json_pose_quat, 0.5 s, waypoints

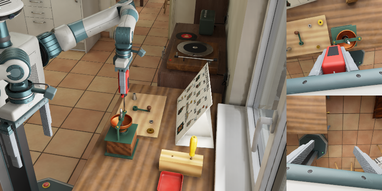R 448 -357 461, 0 0 -100, 0 -100 0, 128. L 451 261 307, -1 0 -100, 16 -99 0, 42. Base. Camera 987 -892 1080, -30 79 -54, 93 36 1
{"right": {"position": [0.448, -0.357, 0.461], "rotation": [0.001, -1.000, 0.000, 0.001], "gripper": 0.128}, "left": {"position": [0.451, 0.261, 0.307], "rotation": [0.001, 0.997, 0.080, -0.004], "gripper": 0.042}, "base": [0.000, 0.000, 0.000]}

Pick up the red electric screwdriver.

{"right": {"position": [0.448, -0.358, 0.461]}, "left": {"position": [0.450, 0.260, 0.303], "rotation": [0.001, 0.997, 0.080, -0.006], "gripper": 0.028}}
